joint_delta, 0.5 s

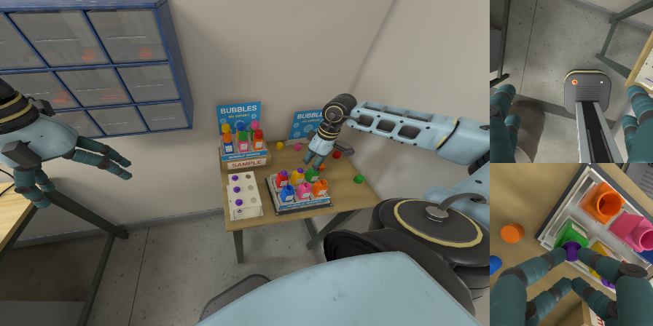R joints 66 98 -73 117 -90 82 88, 358 -440 118, 0 1 -100, -35 94 1, 10, tips 19 -12 131, 19 14 132, -19 7 131, -19 -7 131. L joints 119 44 -94 105 -66 100 -27, 422 153 316, 0 0 -100, 0 -100 0, 112, tips 19 66 131, 19 -66 131, -19 -66 131, -19 66 131. Torso joints 660. Base. Camera 122 -36 576, 58 -30 -76, -46 -89 0

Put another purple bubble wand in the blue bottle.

R500500500500500499500510t500495500i500504500m500510500r500490500 B500500500
